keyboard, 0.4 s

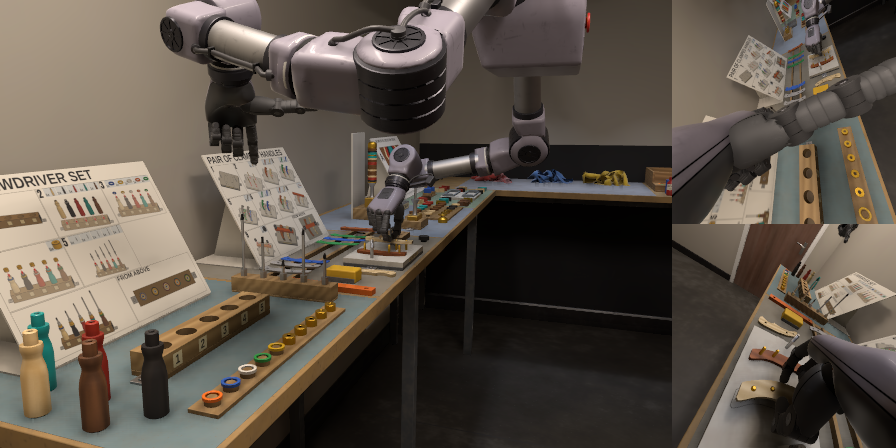R 135 304 1447, 1 100 -1, -60 0 -80, 10, tips 15 28 109, 22 60 110, 5 45 63, -12 43 56, -28 40 51. L -141 74 903, 3 99 -17, 14 -17 -97, 76, tips 122 -1 32, 30 -143 97, 5 -40 64, -11 -38 59, -27 -36 55. Base. Camera 1196, 0 18 98, 100 0 0

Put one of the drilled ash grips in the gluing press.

R> f9 x10
